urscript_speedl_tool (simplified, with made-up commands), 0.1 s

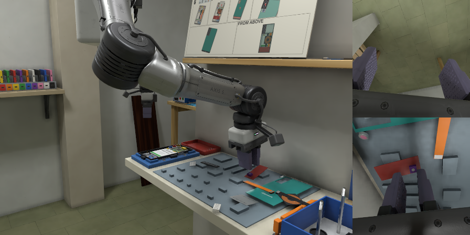R 197 271 724, 12 99 10, -79 15 -59, 20. L -138 265 1355, 0 100 0, -11 0 99, 94. Base. Camera 314, 0 21 98, 100 -1 0

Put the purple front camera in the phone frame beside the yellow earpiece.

right: speedl(in_tool([-0.002, 0.001, 0.005, 0.09, -0.04, 0.05]), a=5)
right: rq_move(201)
left: speedl(in_tool([0.000, 0.000, 0.000, 0.00, 0.00, 0.00]), a=5)
left: rq_move(0)
set_base([0.000, 0.000, 0.00])
